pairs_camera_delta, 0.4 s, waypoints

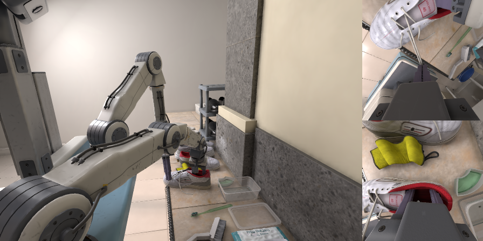R 95 300 935, 10 83 55, 95 8 -30, 39. L -58 267 837, 16 98 -12, 75 -19 -63, 1. Camera 579, -3 -96 -27

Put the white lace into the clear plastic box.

R: position x=+1 y=+5 z=+2 rotation rx=+0.6 ry=+0.2 rz=+0.7 grip=+2 | L: position x=-1 y=-53 z=-71 rotation rx=-11.8 ry=+15.3 rz=+1.4 grip=-1
